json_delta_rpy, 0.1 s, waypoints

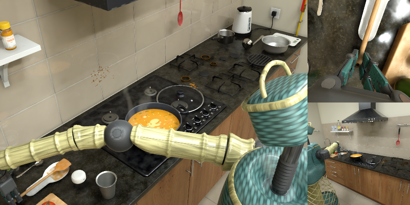R 1003 55 27, -2 -8 -100, -95 32 0, 15. Base. Camera 162 608 1098, 29 -76 -58, -94 -35 -1

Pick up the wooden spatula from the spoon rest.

{"arm": {"position": {"x": -0.8, "y": 0.0, "z": 19.2}, "rotation": {"roll": 0.0, "pitch": 0.0, "yaw": 0.5}, "grip": 0.00}, "base": {"forward": 0.0, "left": -0.1, "turn_left": 0.0}}
